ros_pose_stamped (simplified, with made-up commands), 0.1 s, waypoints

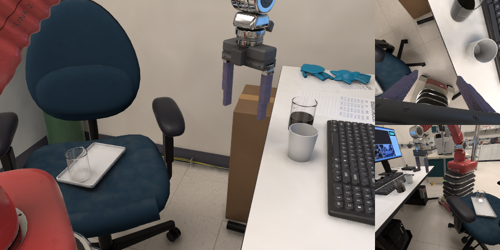R 646 149 874, 0 0 -100, 24 -97 0, 104. Camera 147 -493 1247, 41 78 -47, 89 -46 1
pose: {position: {x: 0.6457, y: 0.1486, z: 0.8738}, orientation: {x: 0.993, y: 0.120, z: 0.001, w: 0.002}}
gripper: {position: 0.1037}

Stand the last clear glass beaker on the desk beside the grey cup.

pose: {position: {x: 0.5879, y: 0.2053, z: 0.8669}, orientation: {x: 0.987, y: 0.162, z: -0.001, w: 0.002}}
